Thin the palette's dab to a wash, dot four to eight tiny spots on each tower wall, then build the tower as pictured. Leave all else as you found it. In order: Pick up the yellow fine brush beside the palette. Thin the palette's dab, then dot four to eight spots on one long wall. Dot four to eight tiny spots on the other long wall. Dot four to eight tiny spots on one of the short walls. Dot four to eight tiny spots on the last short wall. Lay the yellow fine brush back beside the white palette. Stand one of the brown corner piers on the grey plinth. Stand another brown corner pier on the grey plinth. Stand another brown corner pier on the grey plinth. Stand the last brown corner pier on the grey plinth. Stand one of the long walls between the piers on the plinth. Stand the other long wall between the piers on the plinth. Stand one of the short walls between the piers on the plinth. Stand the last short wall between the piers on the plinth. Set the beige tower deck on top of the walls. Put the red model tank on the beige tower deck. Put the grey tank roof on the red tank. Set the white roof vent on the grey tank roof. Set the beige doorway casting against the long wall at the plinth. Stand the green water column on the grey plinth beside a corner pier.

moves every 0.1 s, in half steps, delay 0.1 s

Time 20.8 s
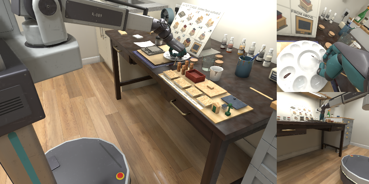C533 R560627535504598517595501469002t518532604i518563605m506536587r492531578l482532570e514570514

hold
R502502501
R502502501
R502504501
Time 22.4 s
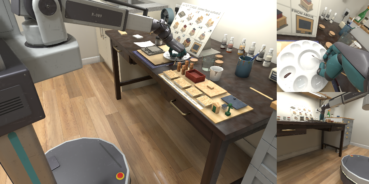C533 R560627535504598517595501469002t517533604i518563604m506536587r492531578l482532570e513571515

hold
hold
Rt500502500i500499500
Rt500505500i501496500
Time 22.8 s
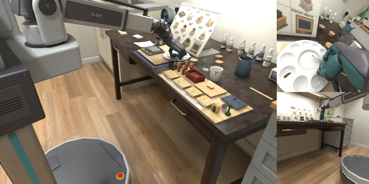C533 R560627535504598517595501469002t517533604i518563604m506536587r492531578l482532570e513571515

hold
Ri501496499
Rt500502500i500495499
R502504501i500495499
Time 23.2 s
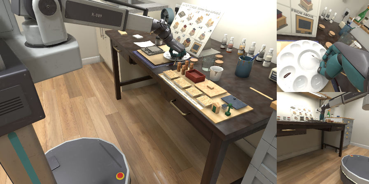C533 R560627535504598517595501469000t518537604i519559604m506536587r492531578l482532570e514571514

Rt500502500i500496499
R502502501t500502501i501497499
Rt500503501
Rt500499500
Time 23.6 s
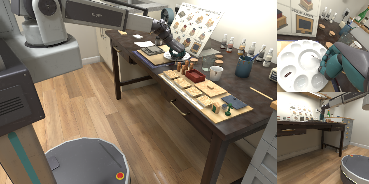C533 R560628535504598517595502469000t518539603i520554603m506536587r492531578l482532570e514571515

Rt500501498i500497498m500499498r500499498l501500499
Rm500498496r500499496l501499496
Rt500503499i500496498m500498496l502499496
Rm500498496r500499496l501499496
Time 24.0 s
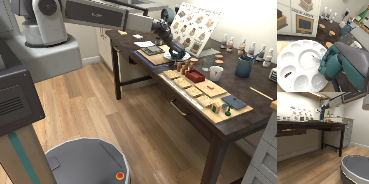C533 R560628535504598517595501469000t517539603i520553602m506535585r492531577l482532568e514571515

Rt500502500i500498499m500498496r500499496l501500496
Rm500499496r500499496
R502500501r500499496
R500498500m500500498r500500497
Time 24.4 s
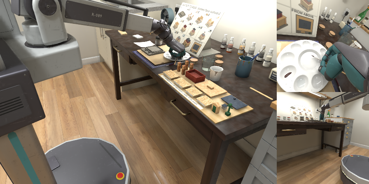C533 R560628535504598517595501469000t517540603i520553603m507533580r492530572l483531563e514571515

R501494498m500500498l500500501
R501488498
R502486501
R501486503498498499500
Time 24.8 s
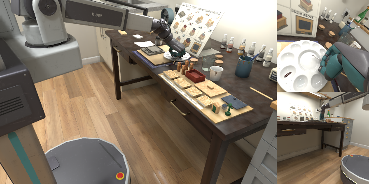C533 R560626535504599517595501469000t517539604i520553603m507533578r492530570l483531562e513570514

R498484504492492499500
R496482505486484498500
R491480507476474496500
R486478512464462493500
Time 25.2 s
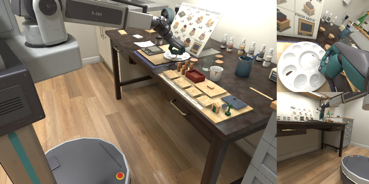C533 R560623535504599512597499474000t517539604i520553603m507533578r492530570l483531562e513567516

R484480517456454492500
R482482518453450493500
R480484518453448493500
R480486518454448491500
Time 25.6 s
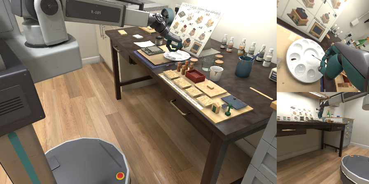C533 R556619537510598484599491507000t517539604i520553603m507533578r492530570l483531562e508565521

R480490516454450491500
R481494514456452492500
R483498510462458493500
R485500509470468494500
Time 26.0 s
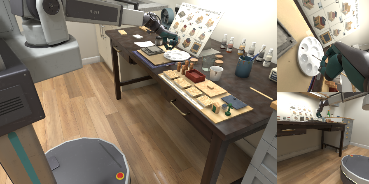C533 R552616540526587459589494544000t517539604i520553603m507533578r492530570l483531562e501565526

R491502505480480496500
R497502501489490500500
hold
hold
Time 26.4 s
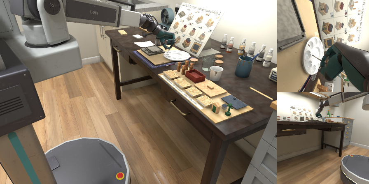C533 R550615541537579450580500559000t517539604i520553603m507533578r492530570l483531562e497567527

R502500501
Rt501503498m500500501r500500499
hold
hold
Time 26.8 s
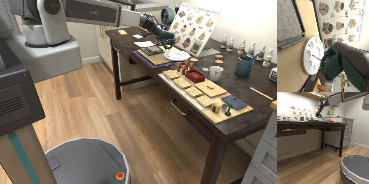C533 R550615541536579450580500560000t517539604i520553603m507533578r492530570l483531562e497567527

R500510500
R497520501
R497522501
R500518500
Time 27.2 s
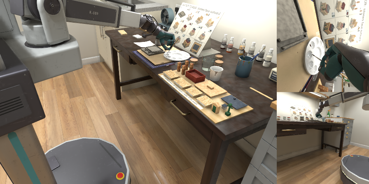C533 R550617541536579450580500559000t518540603i520553603m507533579r492530570l483531563e497568527

R503514497
R504510495
hold
hold
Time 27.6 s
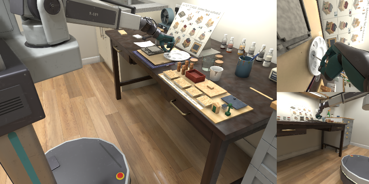C533 R550621541536579450580500559000t518540603i520553603m507533579r492530570l483531563e497571527

hold
hold
hold
hold
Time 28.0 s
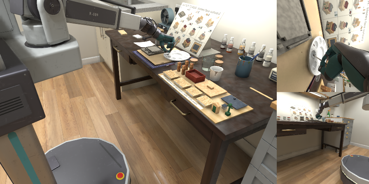C533 R550621541536579450580500559000t518540603i520553603m507533579r492530570l483531563e497571527

hold
hold
hold
hold
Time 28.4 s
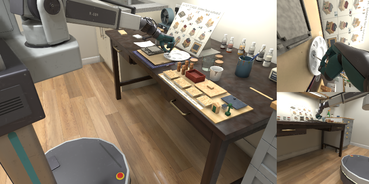C533 R550621541536579450580500559000t518540603i520553603m507533579r492530570l483531563e497571527

hold
hold
hold
hold
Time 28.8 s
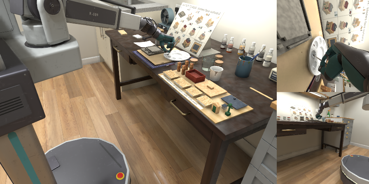C533 R550621541536579450580500559000t518540603i520553603m507533579r492530570l483531563e497571527

R503502499500498500500
hold
R503502499
hold
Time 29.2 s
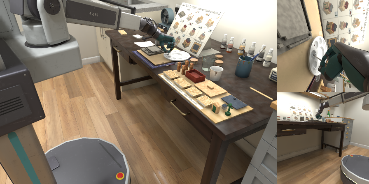C533 R550621541537579451580500560000t518539603i520553603m507533579r492530570l483531563e497571527

hold
hold
hold
hold
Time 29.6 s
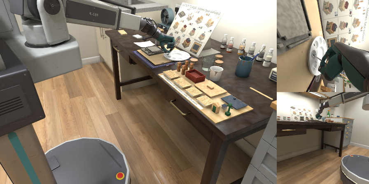C533 R550621541537579451580500560000t518539603i520553603m507533579r492530570l483531563e497571527

hold
hold
hold
hold
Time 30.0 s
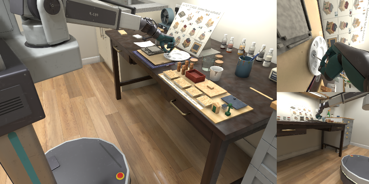C533 R550621541537579451580500560000t518539603i520553603m507533579r492530570l483531563e497571527

hold
hold
hold
hold
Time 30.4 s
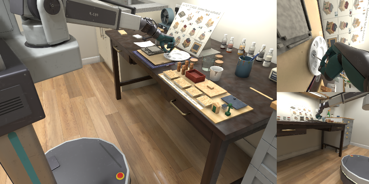C533 R550621541537579451580500560000t518539603i520553603m507533579r492530570l483531563e497571527

hold
hold
hold
hold
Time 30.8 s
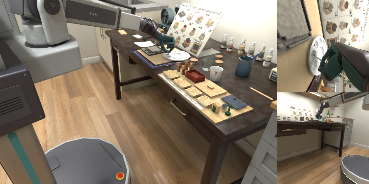C533 R550621541537579451580500560000t518539603i520553603m507533579r492530570l483531563e497571527

hold
hold
hold
hold
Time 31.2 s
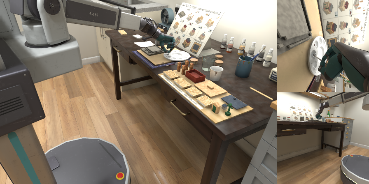C533 R550621541537579451580500560000t518539603i520553603m507533579r492530570l483531563e497571527

hold
hold
hold
hold
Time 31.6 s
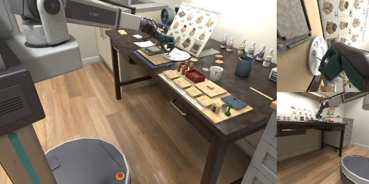C533 R550621541537579451580500560000t518539603i520553603m507533579r492530570l483531563e497571527

hold
hold
R502488505
R505476515
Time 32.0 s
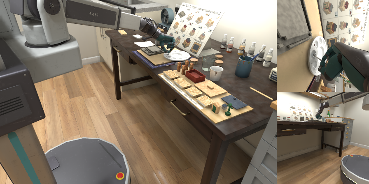C533 R550621541537579451580500560000t518539603i520553603m507533579r492530570l483531563e497571527

R509480530
R516494539
R517512533
R512522518
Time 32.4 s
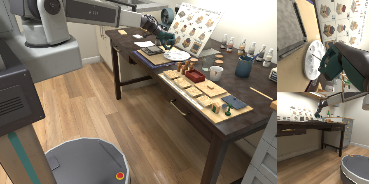C533 R552618546537579451580500560000t518539603i520553603m507533579r492530570l483531563e499569532

R505516509
R502506505
R499500502
R499500497
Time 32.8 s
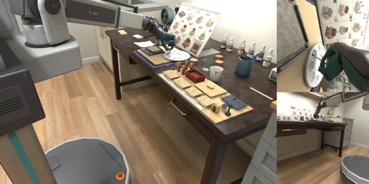C533 R553621549537579451580500560000t518539603i520553603m507533579r492530570l483531563e500572535

R502500496
R505500498
R504500500
R501500503
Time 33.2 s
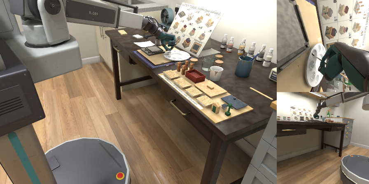C533 R553621549537579451580500560000t518539603i520553603m507533579r492530570l483531563e500572534

R497500501
hold
R502500496
R505500498
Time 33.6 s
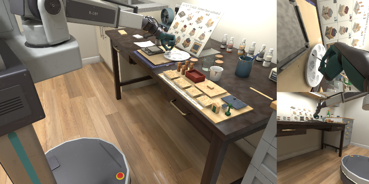C533 R553621549537579451580500560000t518539603i520553603m507533579r492530570l483531563e500572535

R504500500
R501500503
hold
R499500497
